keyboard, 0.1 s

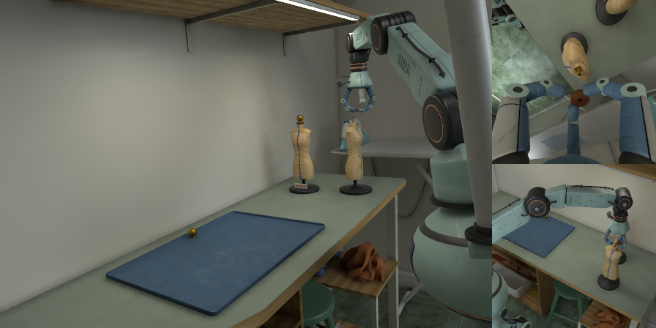R 422 113 1443, 1 100 3, 13 -4 99, 30, tips 0 -22 131, 21 11 132, -21 11 132. Base. Camera 419, -2 19 98, 100 9 0

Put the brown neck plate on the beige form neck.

> a10 f2 s4 x4
